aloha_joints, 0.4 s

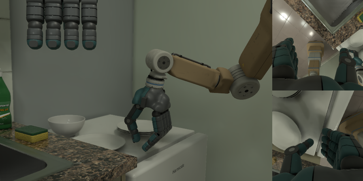R joints 0 37 111 31 -100 -137, 413 -427 912, 14 -9 -99, -84 52 -17, 27, tips 0 -28 180, 43 25 183, 14 25 183, -14 25 183, -43 25 183. L joints 87 -8 39 16 -117 123, 630 -74 1227, -1 0 -100, 0 -100 0, 156, tips 0 97 180, 43 -93 183, 14 -93 183, -14 -93 183, -43 -93 183. Torso joints 645. Camera 577 499 1203, -14 -98 -14, -99 14 2
[1.514, -0.137, 0.672, 0.277, -2.044, 2.153, 1.00, 0.000, 0.097, 0.180, 0.043, -0.093, 0.183, 0.014, -0.093, 0.183, -0.014, -0.093, 0.183, -0.043, -0.093, 0.183, 0.006, 0.639, 1.943, 0.546, -1.743, -2.387, 0.17, 0.000, -0.028, 0.180, 0.043, 0.025, 0.183, 0.014, 0.025, 0.183, -0.014, 0.025, 0.183, -0.043, 0.025, 0.183, 0.645]

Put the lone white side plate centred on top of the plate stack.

[1.516, -0.136, 0.667, 0.278, -2.041, 2.152, 1.00, 0.000, 0.097, 0.180, 0.043, -0.093, 0.183, 0.014, -0.093, 0.183, -0.014, -0.093, 0.183, -0.043, -0.093, 0.183, 0.098, 0.648, 1.887, 0.551, -1.797, -2.303, 0.18, 0.000, -0.028, 0.181, 0.043, 0.025, 0.183, 0.014, 0.025, 0.183, -0.014, 0.025, 0.183, -0.043, 0.025, 0.183, 0.645]
